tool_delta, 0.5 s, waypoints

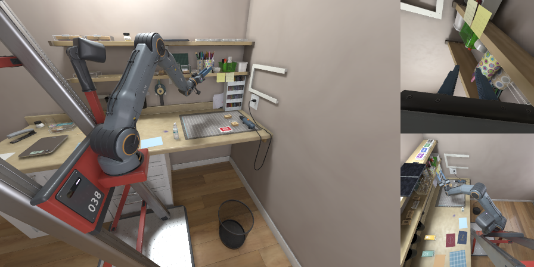R 62 136 1216, 63 -42 65, -62 23 75, 42. Camera 1351, 0 51 86, 100 1 0

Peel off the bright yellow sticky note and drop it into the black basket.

R609530446500500500500
